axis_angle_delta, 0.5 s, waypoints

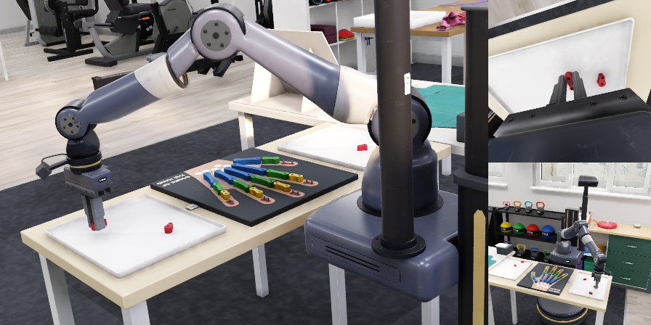R 504 432 837, 0 0 -100, 100 9 0, 15. Base. Camera -728 968 1375, 75 -57 -32, -63 -77 -10

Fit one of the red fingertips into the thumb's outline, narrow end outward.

position: 0.1 -8.2 2.8; rotation: 0.03 0.01 -1.00 11.4; gripper: 0.0
base: 0.0 0.0 0.0
